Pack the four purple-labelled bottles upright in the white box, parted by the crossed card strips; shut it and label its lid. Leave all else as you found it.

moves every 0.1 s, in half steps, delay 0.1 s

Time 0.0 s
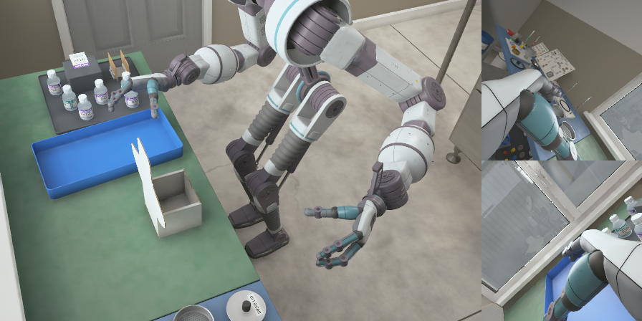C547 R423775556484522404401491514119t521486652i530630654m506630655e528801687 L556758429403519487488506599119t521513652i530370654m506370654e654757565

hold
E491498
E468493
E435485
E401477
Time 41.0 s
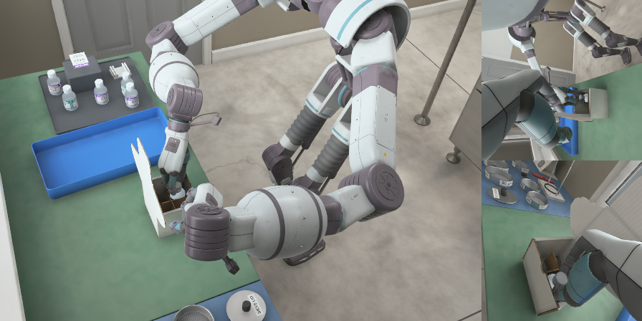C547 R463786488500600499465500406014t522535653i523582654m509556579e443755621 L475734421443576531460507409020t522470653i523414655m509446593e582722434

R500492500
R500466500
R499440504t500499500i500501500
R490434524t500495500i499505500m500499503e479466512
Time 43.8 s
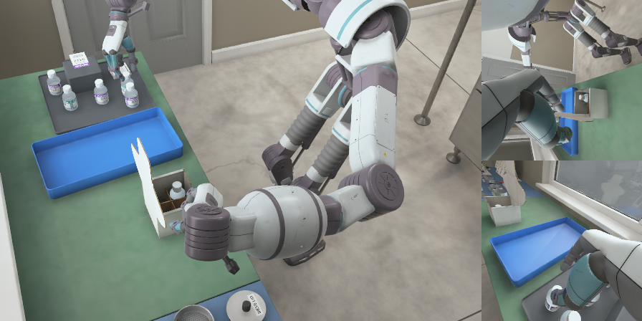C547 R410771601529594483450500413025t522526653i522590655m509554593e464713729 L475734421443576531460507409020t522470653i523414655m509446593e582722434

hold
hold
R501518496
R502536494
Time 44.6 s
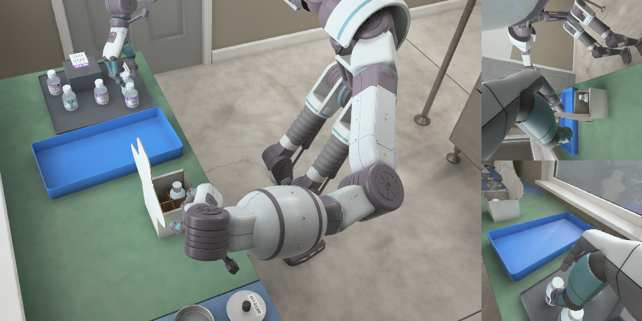C547 R410780602529594483450500414025t522526653i522590655m509554593e465715729 L475734421443576531460507409020t522470653i523414655m509446593e582722434

R504522499t500505500i500495500
R503516499t500508500i501492500
R500508500t500510500i501490500
Rt500510500i501489500
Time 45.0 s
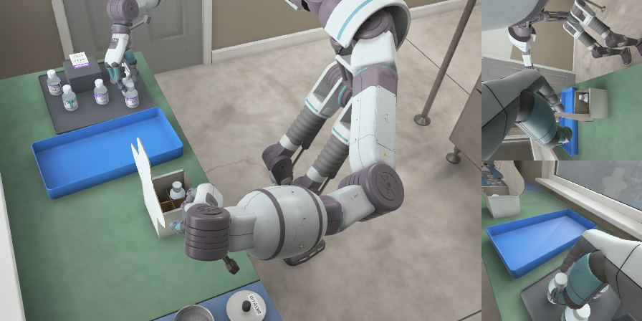C547 R410785601529594483450500414019t522531653i523585655m509554593e465717728 L475734421443576531460507409020t522470653i523414655m509446593e582722434

Rt499500500i500499500
Rt500504498i501495498m500500498
Rt501509497i502490497m500499496
Rt502512497i502488497
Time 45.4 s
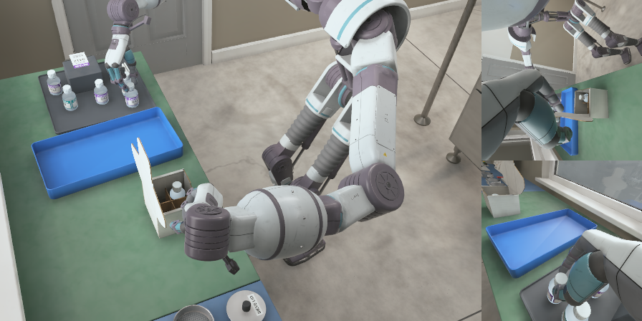C547 R410785601529594483450500414012t521535653i523580655m509554593e465717728 L475734421443576531460507409020t522470653i523414655m509446593e582722434

R498496499t501512497i501488497m500500496
R501476498t501513497i501488497m500500496
R501450498m500500496
R504422495m500500496
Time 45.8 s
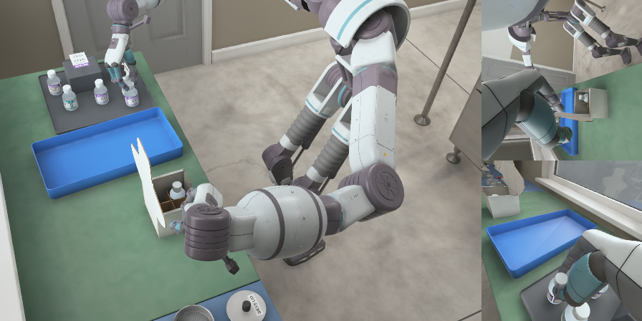C547 R410783601529594483450500414010t521536653i523578654m509554587e465717729 L475734421443576531460507409020t522470653i523414655m509446593e582722434

R507404492
R507400485m500500496
R511410478501498498500e486484491
R519434458t502512497m500501497
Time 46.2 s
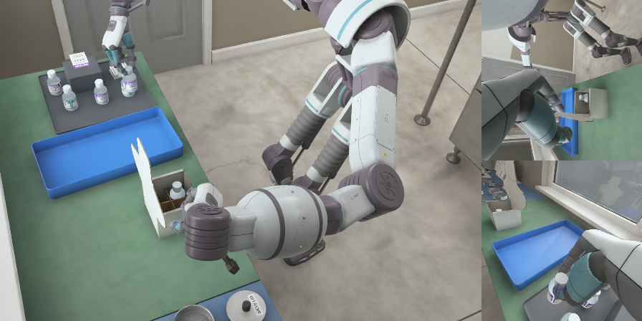C547 R411764599529594483449499414009t521537653i523579655m509554583e464712729 L475734421443576531460507409020t522470653i523414655m509446593e582722434

R530458438500496500500
R537484419
R543494409500496500500m500501499
R547502403500496500500
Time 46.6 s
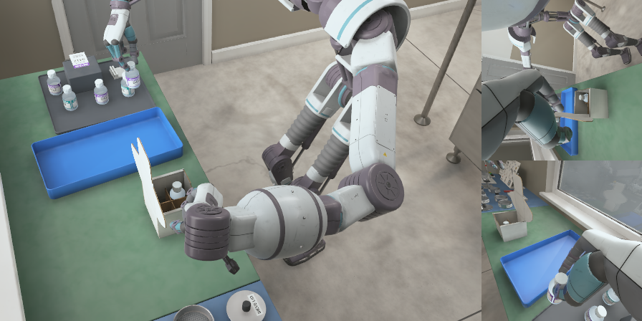C547 R417754587530594483451500413010t521537653i523579655m509555580e458716722 L475734421443576531460507409020t522470653i523414655m509446593e582722434

R545500403500496500500
R547500403500496500500
R546500405500496500500e460538419
R546500405498496499500e463534415
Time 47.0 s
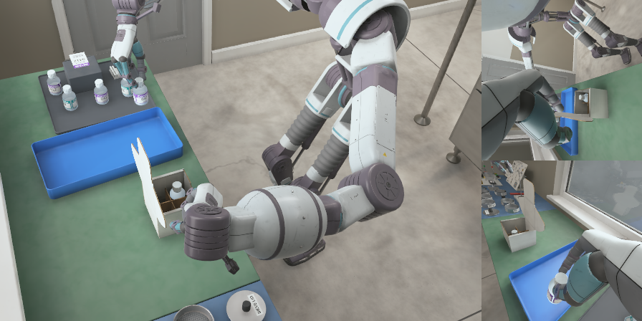C547 R427754565530594485454501411010t521537653i523579655m509556579e448727705 L475734421443577531460507409020t522470653i523414655m509446593e582722434

R544498405497496501500e466532412
R546502405499496502500
R546500405500496500500
R546500405500496500500
